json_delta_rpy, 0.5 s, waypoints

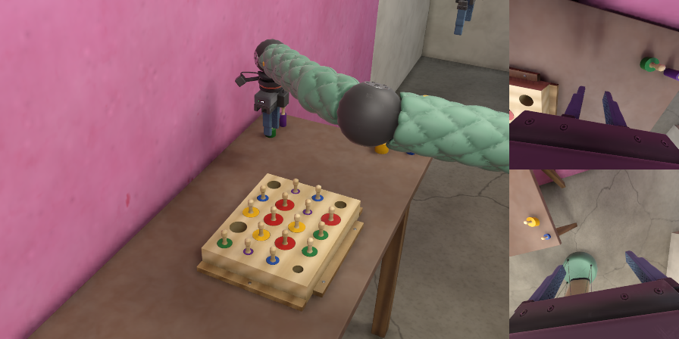R 635 -277 317, 0 0 -100, 14 -99 0, 110. L 947 231 114, -1 0 -100, 14 -99 0, 34. Camera 158 1380 942, 49 -66 -57, -81 -59 -1

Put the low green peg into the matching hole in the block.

{"right": {"position": {"x": -0.4, "y": 0.1, "z": -0.1}}, "left": {"position": {"x": 85.1, "y": -119.1, "z": -33.5}, "rotation": {"roll": -0.1, "pitch": -0.3, "yaw": 0.0}}}
